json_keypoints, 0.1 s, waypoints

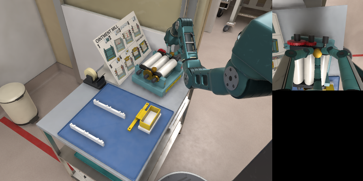R 644 -149 159, 9 -12 -99, -99 -6 -8, 24, tips 0 -22 150, 18 10 151, -16 9 150. Base. Camera -151 412 825, 64 -27 -72, -39 -92 0
{"arm": {"points": [632.9, -134.5, 278.2, 665.8, -147.1, 161.4, 622.1, -149.9, 157.6], "thumb": [0.0, -21.8, 150.3], "index": [17.8, 10.3, 150.7], "middle": [-15.9, 9.2, 150.5]}, "base": [0.0, 0.0, 0.000]}

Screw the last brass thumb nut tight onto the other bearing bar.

{"arm": {"points": [633.3, -134.4, 277.2, 663.5, -144.7, 159.6, 623.1, -153.4, 157.3], "thumb": [0.0, -21.2, 149.9], "index": [16.3, 9.1, 150.4], "middle": [-14.7, 7.9, 149.9]}, "base": [0.0, 0.0, -0.001]}
